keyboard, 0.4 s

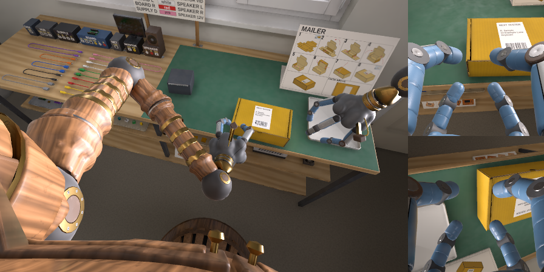R 420 613 402, -34 93 12, -41 -26 88, 70, tips 0 -45 179, 45 0 179, 0 45 179, -44 0 179. L 112 639 405, 28 42 86, 77 -64 6, 60, tips 0 40 179, 40 0 179, 0 -40 179, -40 0 179. Base. Camera 1543, 0 86 52, 100 0 0

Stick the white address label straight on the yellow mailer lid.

R> d28 r7 s17 i1 j3
